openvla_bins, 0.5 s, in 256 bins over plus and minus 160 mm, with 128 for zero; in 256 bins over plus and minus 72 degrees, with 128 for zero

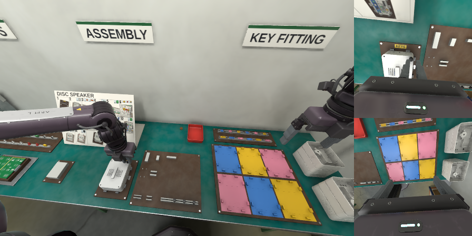R 393 73 410, 0 70 71, 99 8 -8, 110. L -229 195 615, 0 70 71, 100 7 -7, 15. Base. Camera 648, 0 -70 -71

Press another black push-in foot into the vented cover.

128 128 128 128 128 128 255 199 160 93 128 128 128 52 128 128 128
